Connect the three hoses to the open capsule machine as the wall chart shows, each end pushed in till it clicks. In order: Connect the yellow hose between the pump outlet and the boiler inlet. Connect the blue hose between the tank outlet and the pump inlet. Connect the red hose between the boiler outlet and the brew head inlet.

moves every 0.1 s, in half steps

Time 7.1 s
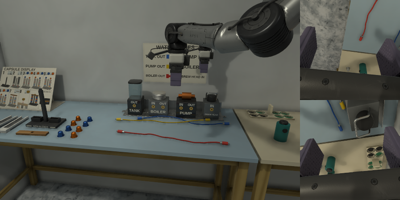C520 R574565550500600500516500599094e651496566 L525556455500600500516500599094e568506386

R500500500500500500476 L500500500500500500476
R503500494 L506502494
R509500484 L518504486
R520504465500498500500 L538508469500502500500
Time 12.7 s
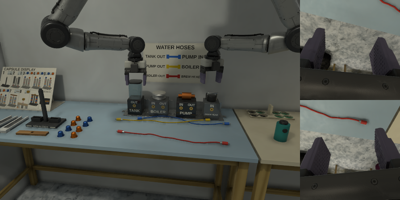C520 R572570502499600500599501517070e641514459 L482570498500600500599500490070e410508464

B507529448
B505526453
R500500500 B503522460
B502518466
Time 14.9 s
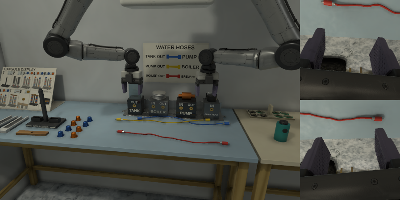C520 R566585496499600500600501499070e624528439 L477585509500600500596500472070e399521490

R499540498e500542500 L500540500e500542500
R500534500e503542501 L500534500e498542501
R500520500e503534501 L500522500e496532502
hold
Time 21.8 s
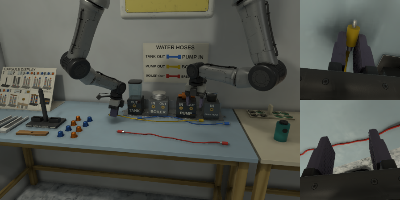C520 R555602508503600505588500453054e603547441 L443631546482598503514500599015e417543484

R472526534504536498500 L459490507
R470526535505536497500 L458490505
R472526534504536496500 L458490505
R471526532503538496500 L456492506
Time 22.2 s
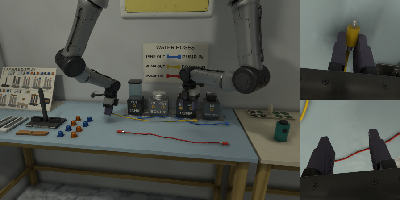C520 R549607515506600507573500432054e590551444 L435629547482598503514500599015e412540484

R472526534503538496500 L457494508
R471526532503536496500e445508525 L459494507e476484505
R471526532504536496500e447506528 L458496505e477484507
R472526534504536496500 L459496507
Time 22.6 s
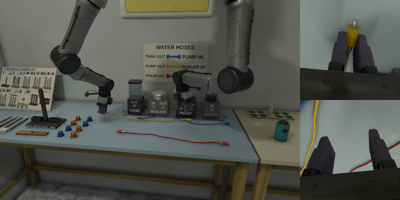C520 R544613522511599506552500415054e578552449 L426627549482598503514500599015e407537485

R471526532503536496500 L461498506
R473526531500538496500 L464498504
R474526533502538495500 L465498506
R471526532502536495500 L467498505
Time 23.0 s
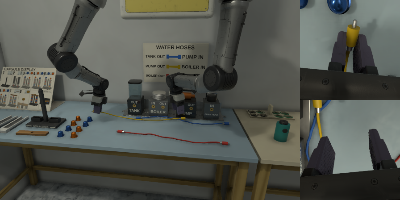C520 R538619529515599504527500404054e566552456 L418627550482598503514500599015e404535485

R471524532502534495500 L470500503
R474522529501532497500 L477500503
R481516521501526497500 L484500504
R488512512501516497500 L490500503
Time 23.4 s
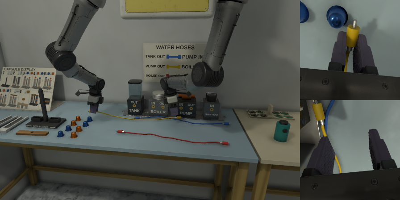C520 R533623535518598501504500400054e556551464 L413627551482598503514500599015e403534486

R494506505500508500500 L496500500
R498502501500502500500
hold
R500500500
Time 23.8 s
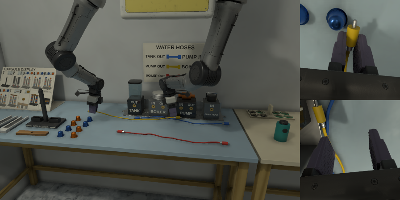C520 R532624535519598500501500400054e555550465 L413627551482598503514500599015e403534486

Re509502505
Re529504513 L500500500
R501500502e549506523
Re555506531
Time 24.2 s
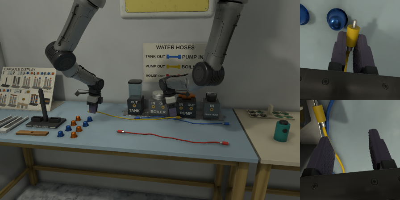C520 R532624535519598500501500400054e560551468 L413627551482598503514500599015e403534486

Re557502534
Re554498536
Re551496540
Re548492543
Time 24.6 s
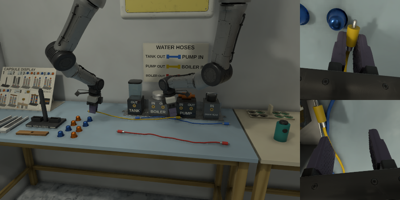C520 R532624535519598500501500400054e571551475 L413627551482598503514500599015e403534486

Re546490544
R495500503499500503500e533488539
R483500506500500504500e507492528
R460500513500500509500e478494520
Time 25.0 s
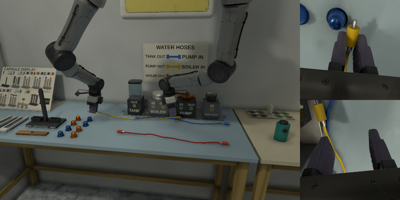C520 R531624536518598501501500400054e577549483 L413627551482598503514500599015e403534486

R430502521498498514500e452494524
R410502529500496518500e437488531
R402500533501496520500
R413500527500498518500
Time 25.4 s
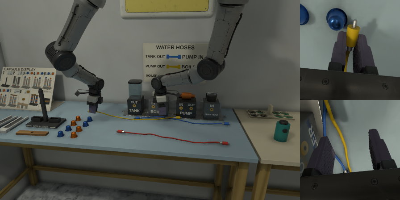C520 R514625541507600500503500400054e565547489 L413627551481598503514500599015e403534486

R436502520500498513500
R461502512500498509500
R483500506
hold
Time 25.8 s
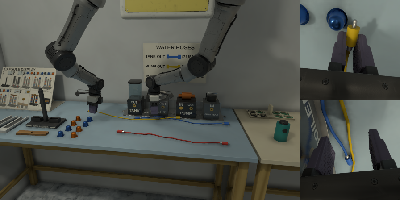C520 R505625545500600500504500400054e558544493 L413627551482598503514500599015e403534486

hold
hold
Re505500506
Re512496516
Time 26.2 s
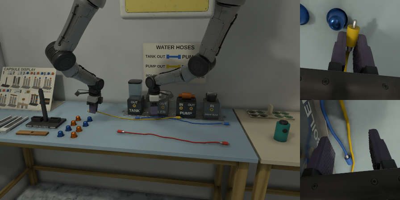C520 R505625544500600500504500400054e558544493 L413627551482598503514500599015e403534486

Re517492525
Re519490529
Re517490530
R502502499498502501481e514492524
